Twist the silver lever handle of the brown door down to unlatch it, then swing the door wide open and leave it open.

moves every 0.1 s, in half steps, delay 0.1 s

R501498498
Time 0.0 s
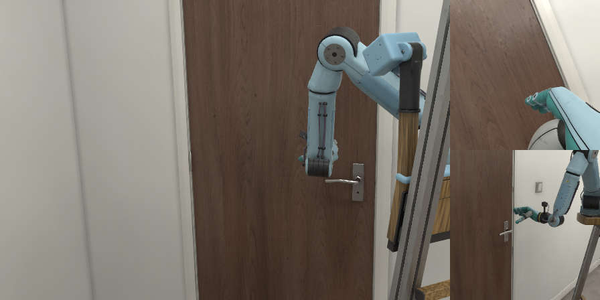C513 R580602697471530591582460540096t515488623i521606624m504606625r487607622l472604602e582511608

R503498499
R510502499499504504500
R522508500496508509500
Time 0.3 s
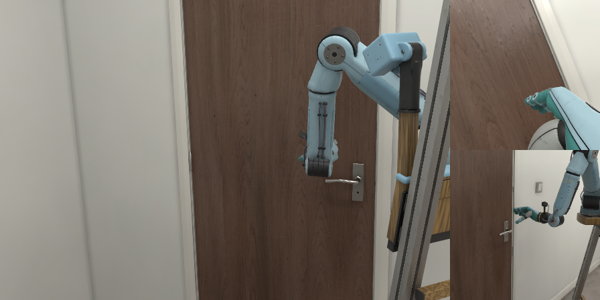C513 R580602697471530591582460540096t515488623i521606624m504606625r487607622l472604602e582511608

R536516500494516520500
R552522498491524528500e506496509
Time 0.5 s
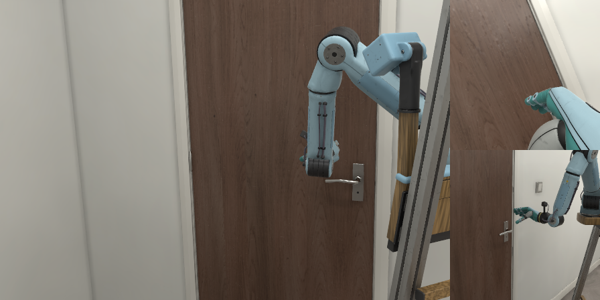C513 R582602697472530591585463538096t515488623i521606624m504606625r487607622l472604602e582511609

R568530495489532538500e508494510
R583538488488540547500e510492514
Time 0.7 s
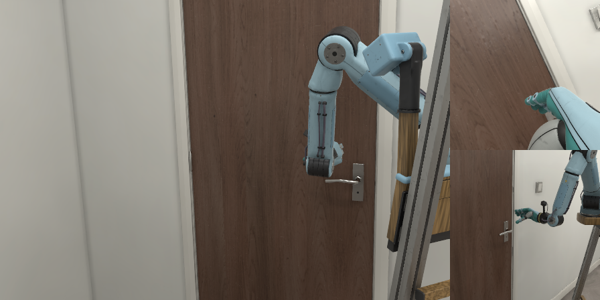C513 R586604697476530592590471533096t515488623i521606624m504606625r487607622l472604602e582511610

R594548481488548557500e513490521
R601556471490558565500e515490524
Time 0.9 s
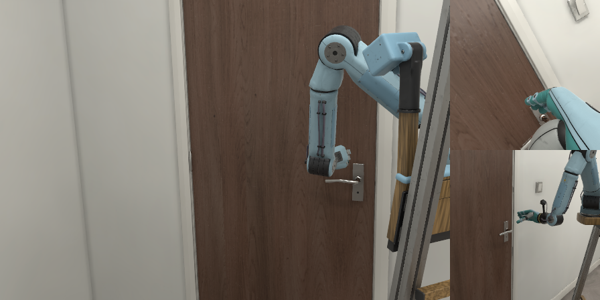C513 R593608696482530594596484524096t515488623i521606624m504606625r487607622l472604602e583510610

R604564459493566572500e518490527
R604572444496576579500e522488529
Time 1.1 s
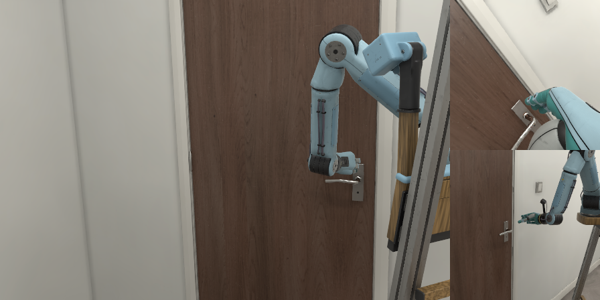C513 R602612694491530595600503508096t515488623i521606624m504606625r487607622l472604602e584510612

R599578431501586585500e525486531
R588582419507596591500e527484532
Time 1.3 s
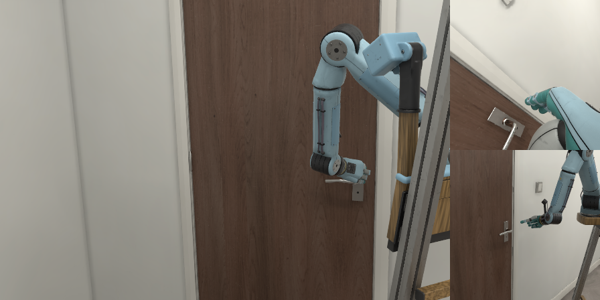C513 R611618690505530595596525487096t515488623i521606624m504606625r487607622l472604602e585509614

R573584409513606593500e529482536
R554584401519614594500e532482535
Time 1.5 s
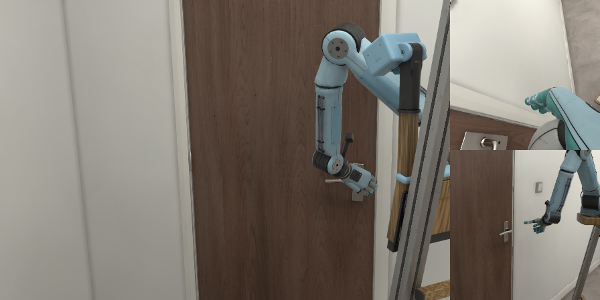C513 R618625683522531592580548465096t515488623i521606624m504606625r487607622l472604602e587508617

R530584397525622593500e533482537
R505580402530630592500e535482538
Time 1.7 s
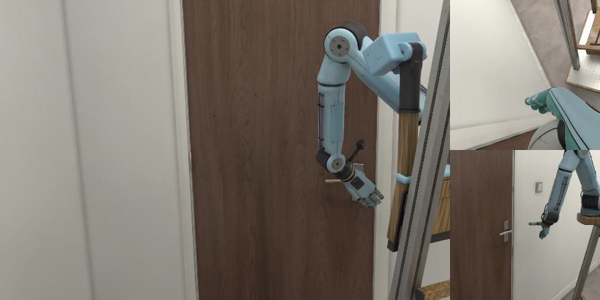C513 R623632675542535584551568447096t515488623i521606624m504606625r487607622l472604602e589507619

R479572412536638591500e536482536
R459564427538644588500e539482535
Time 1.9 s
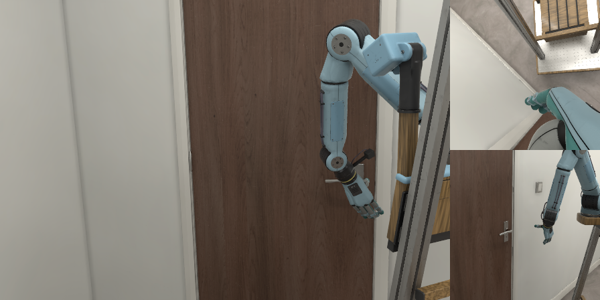C513 R624639666560541569511581442096t515488623i521606624m504606625r487607622l472604602e592506622

R443554448540646584500
R432542472541648580500
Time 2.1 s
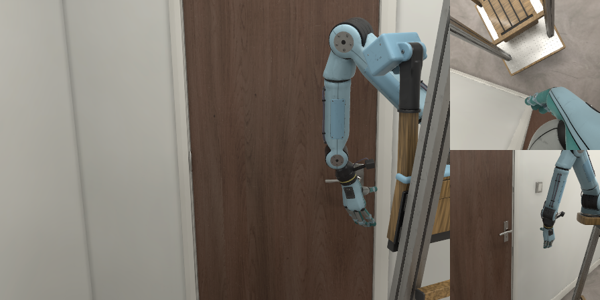C513 R622645659572550547470584455096t515488623i521606624m504606625r487607622l472604602e594505624

R427530497542648574500
R428516522541646568500
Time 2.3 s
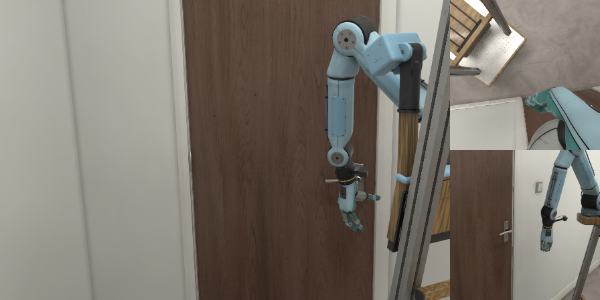C513 R616649656574562523440578484096t515488623i521606624m504606625r487607622l472604602e597503626

R435504543541642565500
R447494561541638561500
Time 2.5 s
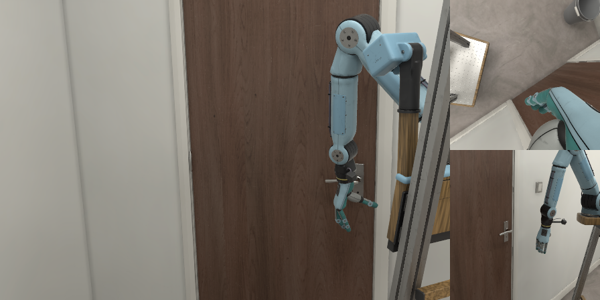C513 R610651657567574502427565520096t515488623i521606624m504606625r487607622l472604602e600502629

R464484572542632557500
R478478579539622550500e530488520
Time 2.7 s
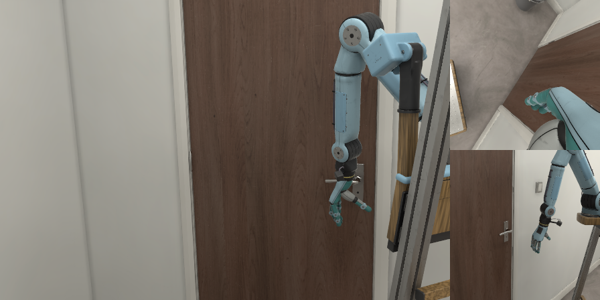C513 R605651661552585488432549554096t515488623i521606624m504606625r487607622l472604602e603501631

R493472582537612546500
R507470579536602540500
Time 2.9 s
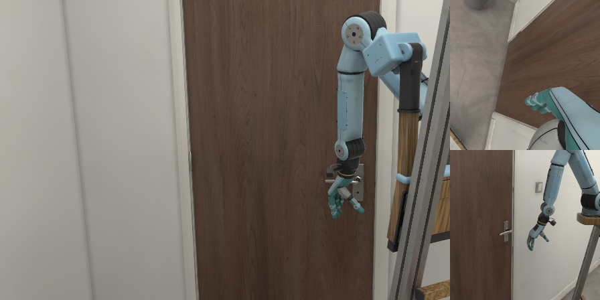C513 R602649668534592483449534579096t515488623i521606624m504606625r487607622l472604602e605500632

R519468573534592535500
R525470564531580530500
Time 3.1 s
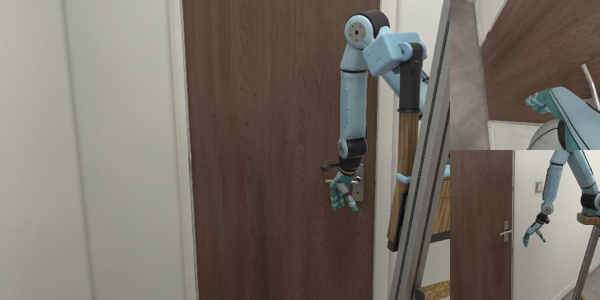C513 R602647674519597485471521593096t515488623i521606624m504606625r487607622l472604602e608499634

R527472554527566525500e518494509
R529476543521554519500e516496508
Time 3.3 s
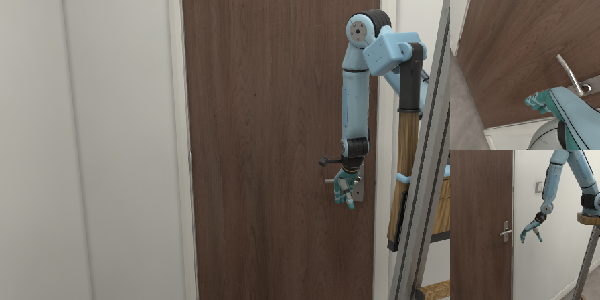C513 R604645680508599490491511599096t515488623i521606624m504606625r487607622l472604602e609499634

R524480533517542514500e513496506
R517484521512528511500e507498504
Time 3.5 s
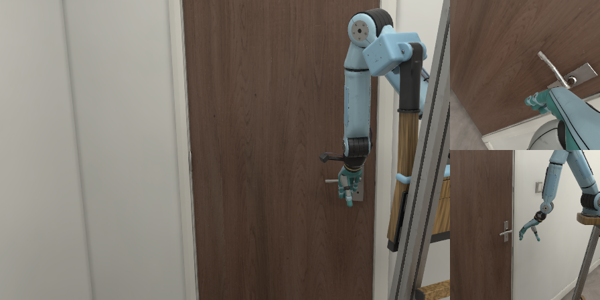C513 R606643683501600495505505600096t515488623i521606624m504606625r487607622l472604602e611498635

Re503498502
R507494504503508502500
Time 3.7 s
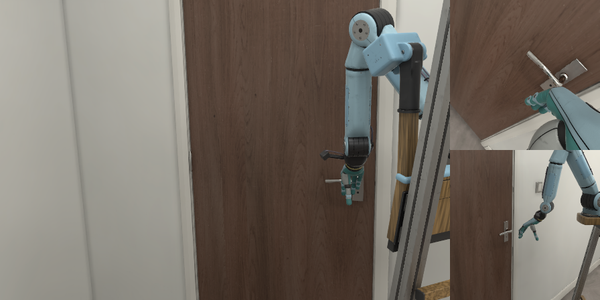C513 R607642685498600498513502599096t515488623i521606624m504606625r487607622l472604602e611498635

hold
hold
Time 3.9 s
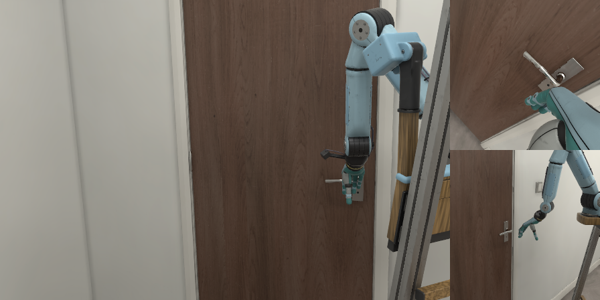C513 R607642686498600499515501599096t515488623i521606624m504606625r487607622l472604602e611498636

hold
hold
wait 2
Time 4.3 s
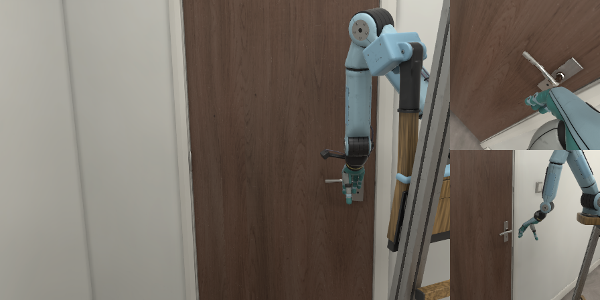C513 R607642686498600499515501599096t515488623i521606624m504606625r487607622l472604602e611498635

R499498497
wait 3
R496484507507502500500t500502501i500498501m500498500r500498500l500499501
R488470514516504498500t500505501i500495501m500494500r500494500l500496502
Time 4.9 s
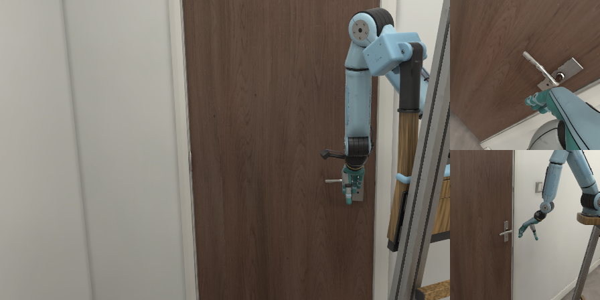C513 R607642686498600499515501599096t515488623i521606624m504606625r487607622l472604602e611498635

R481458521521508497500t500508501i500492501m500491500r500491500l500494503
R479454524524510497500t500510501i500490501m500490500r500490500l500493504
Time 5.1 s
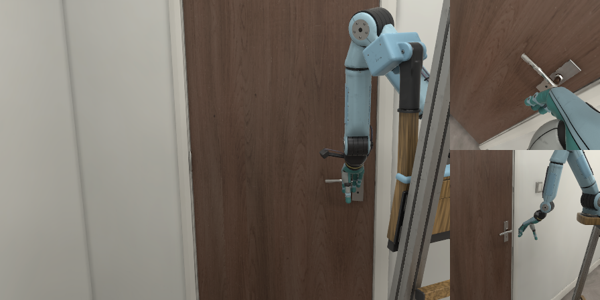C513 R607640687498600502516498599096t515490624i521603625m504604625r488604622l472603603e611497633

R477452528525510495500t500511500i500490500m500489500r500490500
R477452531525510495500t500511500i500490500m500489500r500490500l501495502
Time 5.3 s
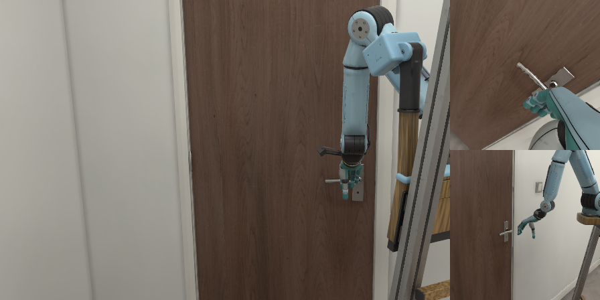C513 R605636689499600508519492598086t515496624i521597626m504598625r488598622l472598605e609496630

R474452536523512494500t500511500i500490500m500489500r500489500l501494502
R478456541523512494500t500511500i500490500m500489500r500489500l500492502
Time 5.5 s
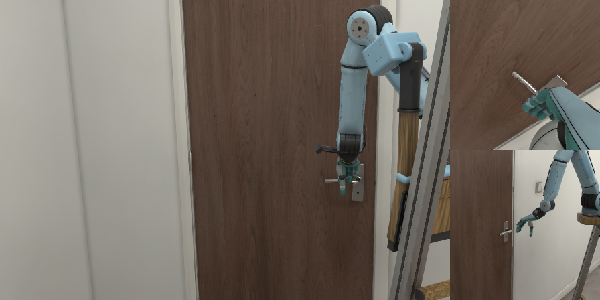C513 R603633692501599515521485597072t515503624i521590626m504591625r488591622l472595607e607496627

R480460549522514493500t500511500i500489500m500489500r500489500l500491502
R484468557522514493500t500509500i500497500m500498500r500495500l500491501
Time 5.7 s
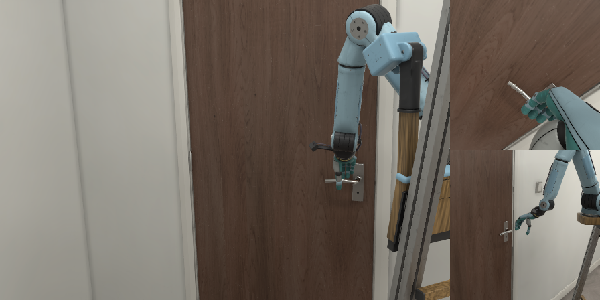C513 R601629695503598521524478595059t515510625i521584626m504584625r488584622l473591608e606496624

R488476564520514492500t500498500m500499500r500499500l500498500
R492484569520514492500t500499500i500498500m500498500r500498500l500497500
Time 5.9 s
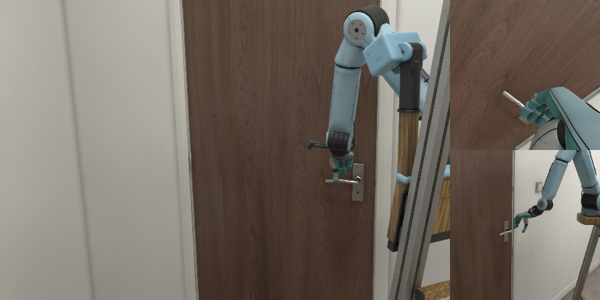C513 R600626700506596527527472592047t515516624i521579626m504579625r488579622l473585609e604497623

R498492571517514492500t500501500i500498500m500499500l500496500
R502500573514512493500t501519497i500490499m500496499
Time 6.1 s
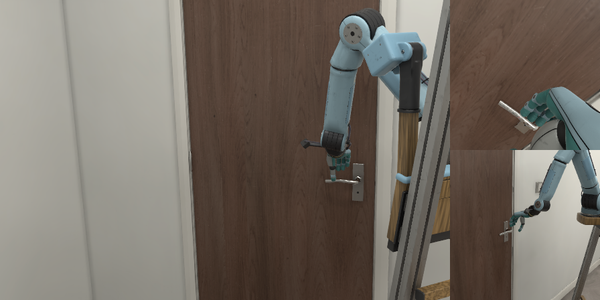C513 R599625706510594532530467589050t515514625i521580626m504579625r488579622l472584609e601499624

R509508573512510493500t500501500i500498500m500499500l500499500
R513518571509508497500t500504500i500497500m500498500l500499500
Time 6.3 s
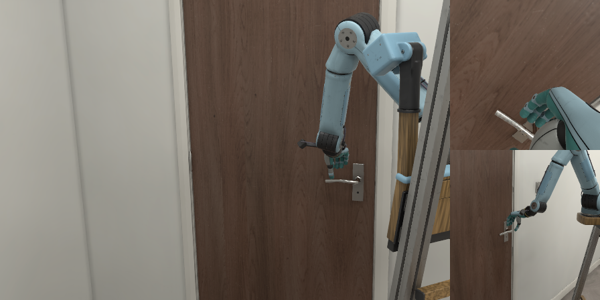C513 R599624712513593535533463587043t515519624i521576626m504578625r488577622l473580609e598502626

R517530564507506497500t499492501i500503500
R519540558
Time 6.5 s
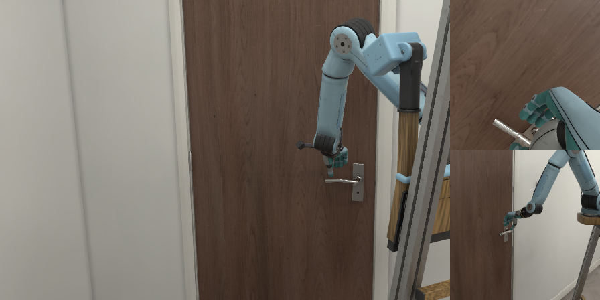C513 R600625718515592537534460585039t515521624i521574626m504577625r488577622l472580609e596506630

R518550548
R516558537
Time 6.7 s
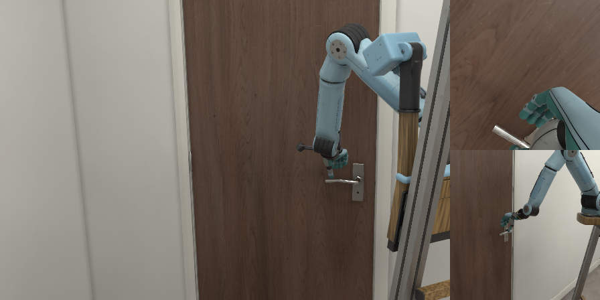C513 R602629723516591538535458584042t515519624i521576625m504576625r488577622l472579609e593510634

R511570524
R507578512
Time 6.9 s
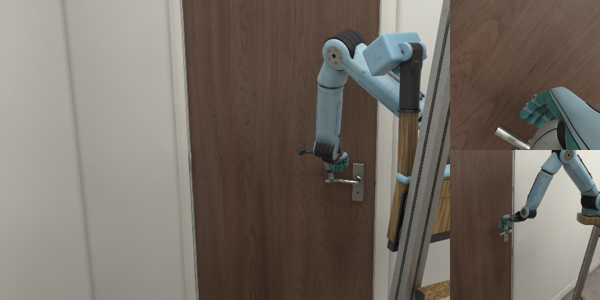C513 R603633727517591538535458584043t515517624i521576625m504576625r488577622l472579609e592514638

R502580504
R503576499
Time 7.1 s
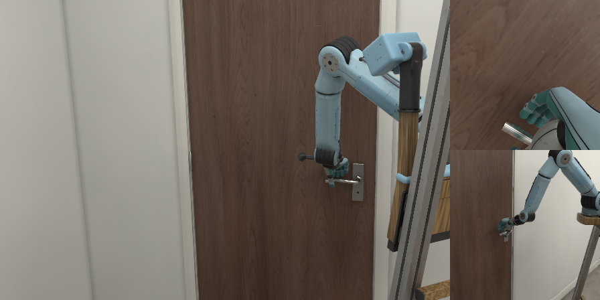C513 R604639728517591538535458584044t515517624i521576625m504576625r488577622l472579609e589519641

R503570499501500498500
R502562497501500496500
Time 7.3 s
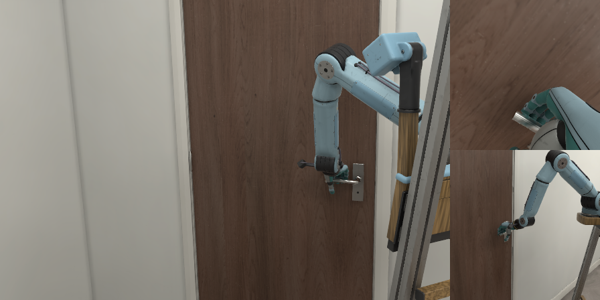C513 R604646728517591538535458584044t515517624i521576625m504576625r488577622l472579609e587524644

R506552494494500484500
R513542492487500472500
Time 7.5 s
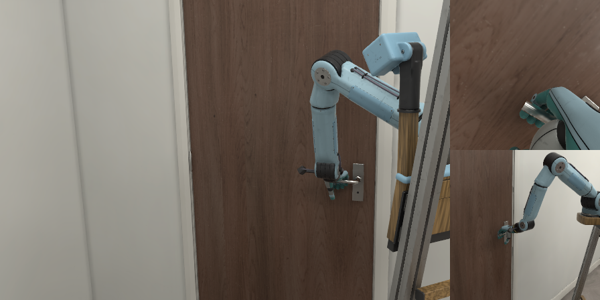C513 R604651728517591539535458584044t515517624i521576625m504576625r488577622l472579609e585529646

R517538489484500463500
R522536488482500459500
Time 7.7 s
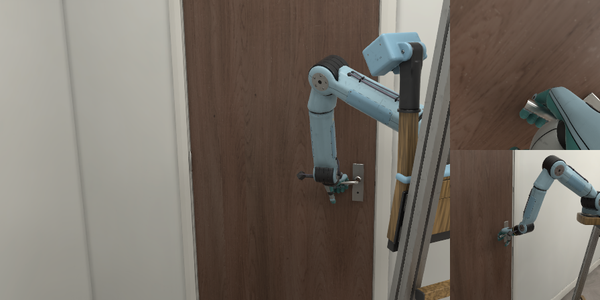C513 R605655728523590536532458585044t515517624i521576625m504576625r488577622l472580609e583533646

R525534488483500457500l500498500
R529532486481500456500
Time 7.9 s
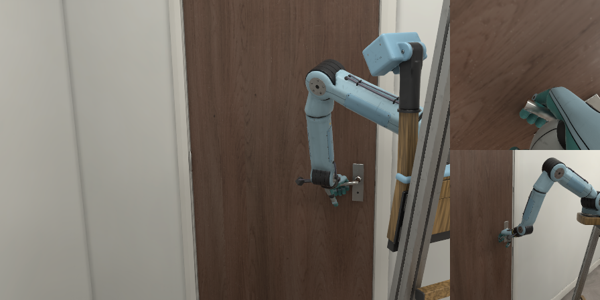C513 R607657727533589532527459587044t515517624i521576625m504576625r488577622l472580609e580536646

R530530484482500455500
R530528484484502456500l500498501
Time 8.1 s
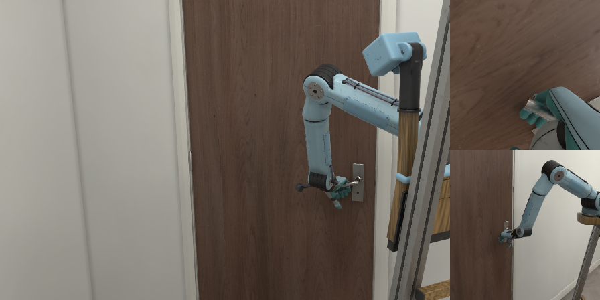C513 R609660726544586527522460589044t515517624i521576625m504576625r488577622l473580609e579539646

R530524484484502458500
R529520486486502464500l500497501
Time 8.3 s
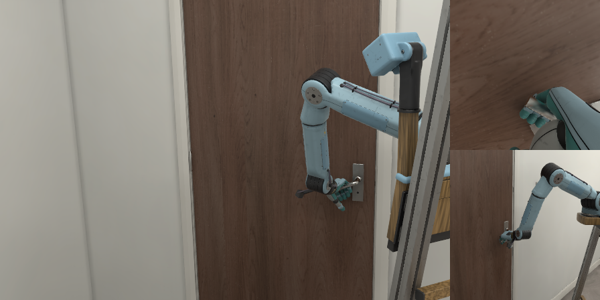C513 R612661725555580523517463591044t515517624i521576625m504576625r488577622l472580609e577543647

R523514487489500476500
R513508492494500487500
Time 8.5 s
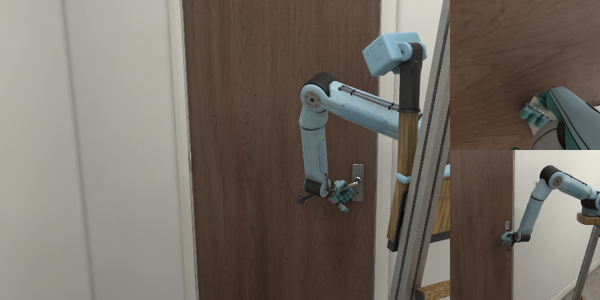C513 R614663724564575519513465593044t515517624i521576625m504576625r488577622l472579609e577546648

Rm500503501
hold
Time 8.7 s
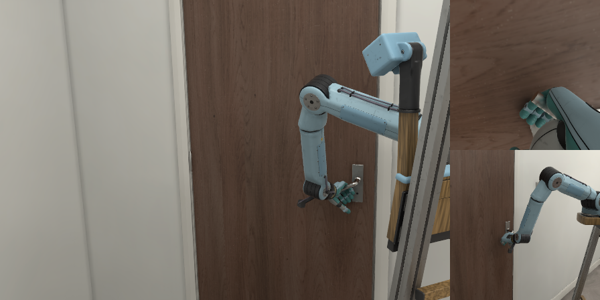C513 R615663723567572517511467594043t515517624i521576625m504574625r488577622l472578610e576547648

R507502497m500504501
Rl501499499
R501502491l501500499
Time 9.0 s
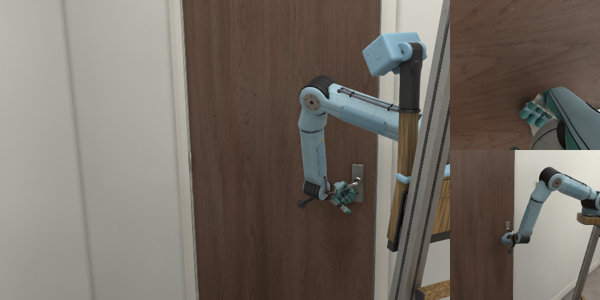C513 R616663723568571517511467594043t515517624i521576625m504575625r488577622l472578610e576547648

R496502478500504500500m499504500
R485502461502506501500m499504500
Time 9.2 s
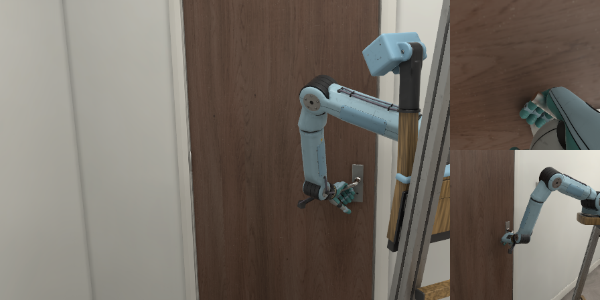C513 R616664723568571517511467594044t515517624i521577625m504575625r488577622l473578609e576547648

R471500442503510502500
R455498427506512509500e478488457
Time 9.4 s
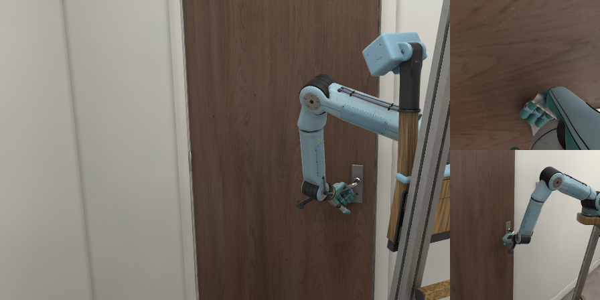C513 R614664720568572515513468594044t515517624i521577625m504576625r488577622l473579609e576546648

R437492415512516518500
R421488406517518525500l500500501
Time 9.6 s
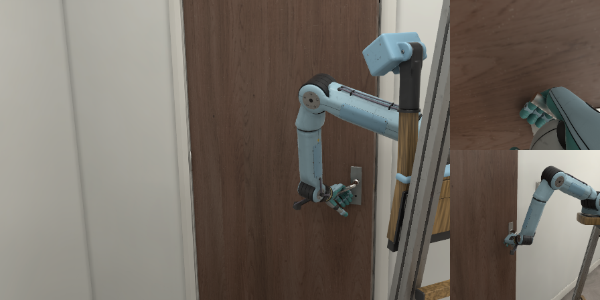C513 R610664715567573514518467593044t515517624i521577625m503576625r488577622l473579609e575545645

R407484402518518531500i500499500
R401482400521518533500
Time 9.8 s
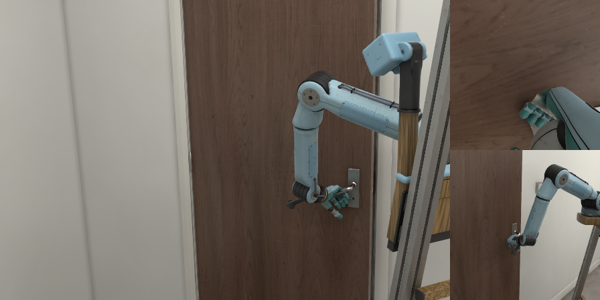C513 R604663707562577513525464590044t515517624i521577625m503576625r488577622l473580609e573543641

R397478403523518534500m501504501e479472426
R393478405524518533500m501504501l500498500e479474423
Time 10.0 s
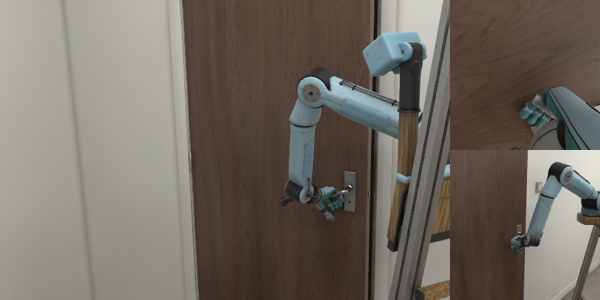C513 R595662700555582515532462587044t515517624i521576625m503576625r488577622l472580609e572540636

R391474408524518533500e480478425
R388474411524516533500e482482426
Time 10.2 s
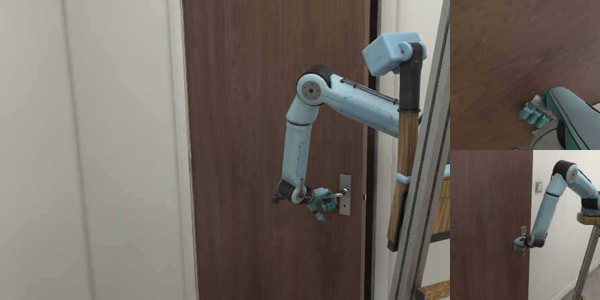C513 R587660693548586518540460582044t515517624i521576625m504576625r488577622l472579609e571538630

R386472415526516534500
R388472419527514532500
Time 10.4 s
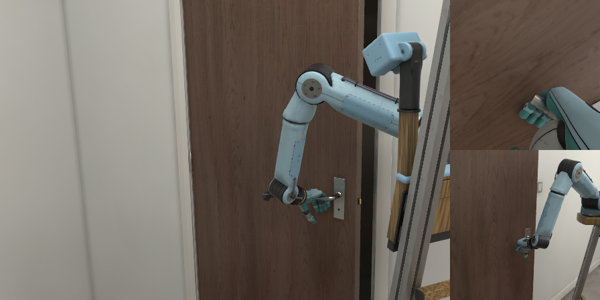C513 R577658686541589521547459578044t515517624i521576625m504577626r488577622l472578609e569536625

R391472423525512531500
R396474426526512527500m500501500
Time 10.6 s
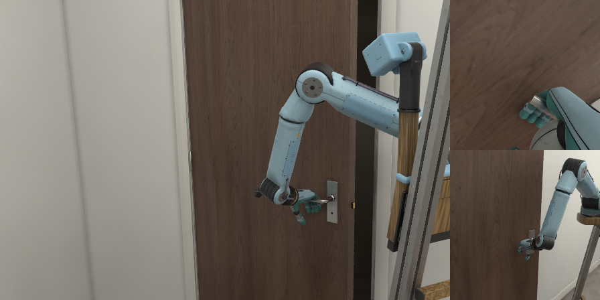C513 R568656680534590527554458573045t515517624i521576625m504578626r488577622l472578609e568535619

R403476429527510525500e482508430
R411480431526510522500m500499500l501500500e479518431
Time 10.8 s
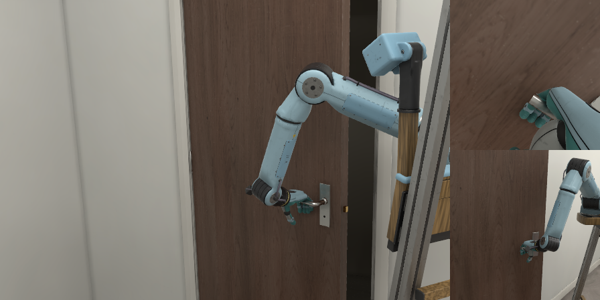C513 R559654675528590532560457568045t515517624i521576625m504579626r488577622l472578609e567535614

R418482436526508519500m500498499e479522433
R423486442521508516500l500501500e480526446
